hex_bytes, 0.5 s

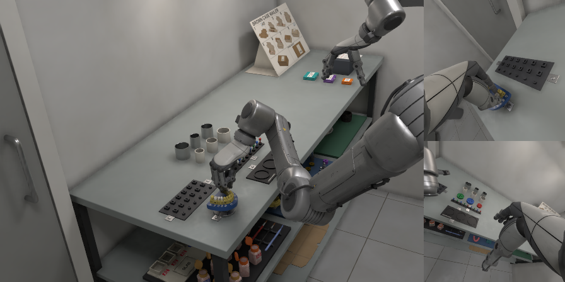R 359 535 1306, 0 100 0, -72 0 70, 104, tips 9 -10 133, 25 112 135, 7 113 135, -11 113 131. L -20 773 1122, 0 100 -1, 87 0 49, 1, tips 16 -38 134, 17 -63 135, 7 -47 77, -10 -43 68. Base. Camera 843, -4 48 88, 100 8 0

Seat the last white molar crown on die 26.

8008008008008008000008008008008008008008008008008008008007FE7ED7B2800800800F4D7FD8218028007E68028007FF80E800800800800800800
